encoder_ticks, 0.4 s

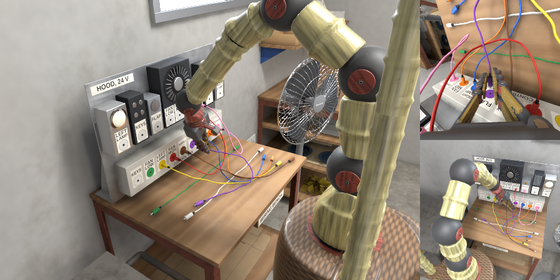R joints 1 3 42 94 -49 40 34, 589 -147 92, 18 -49 -85, 0 87 -50, 11. Torso joints 169. Camera -63 692 679, 53 -71 -47, -81 -58 -4
2064,2078,2528,3112,1489,2501,2437,11,169

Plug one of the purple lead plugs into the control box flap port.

2069,2109,2527,3082,1485,2494,2435,0,169
